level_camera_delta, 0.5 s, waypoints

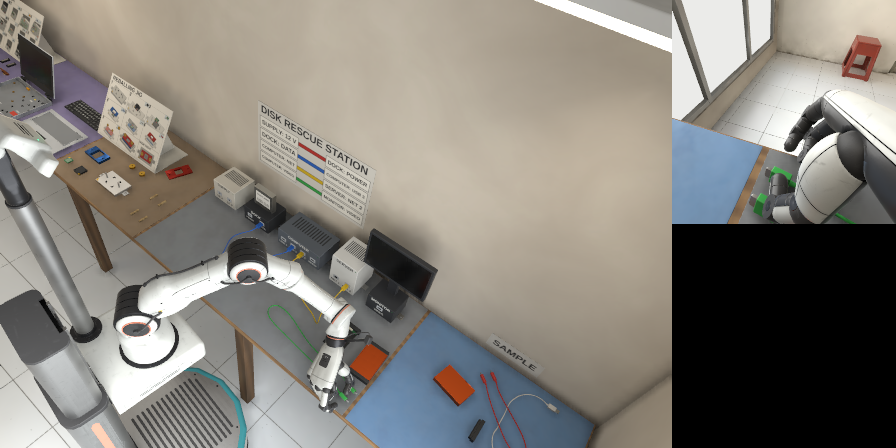R 181 1535 642, 38 88 -29, -63 2 -78, 21, tips 24 37 155, 24 96 156, 9 62 105, -14 57 94, -30 55 85. Base. Camera 1550, 8 73 68, 99 -11 0

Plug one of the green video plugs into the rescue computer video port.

R495503496500500500501t499500500i500500500m500500500r500500500l500500500 B500500500
